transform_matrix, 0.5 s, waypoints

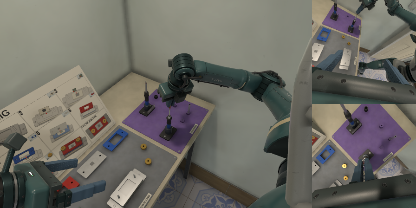R 449 -366 182, 26 -17 -95, -53 -85 1, 5. L 445 31 282, -27 -79 -55, -94 11 31, 110. Base. Camera 196 122 693, 40 -61 -69, -84 -54 0
right matrix: 0.808 -0.528 0.259 0.449 -0.500 -0.849 -0.171 -0.366 0.311 0.008 -0.951 0.182; gripper: 0.005
left matrix: 0.183 -0.944 -0.273 0.445 -0.607 0.110 -0.787 0.031 0.774 0.310 -0.553 0.282; gripper: 0.110
base: 0.000 0.000 0.000

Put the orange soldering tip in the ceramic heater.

right matrix: 0.808 -0.528 0.260 0.449 -0.500 -0.849 -0.171 -0.366 0.311 0.008 -0.950 0.165; gripper: 0.029
left matrix: 0.181 -0.945 -0.271 0.445 -0.607 0.110 -0.787 0.031 0.774 0.307 -0.554 0.282
base: 0.000 0.000 -0.001
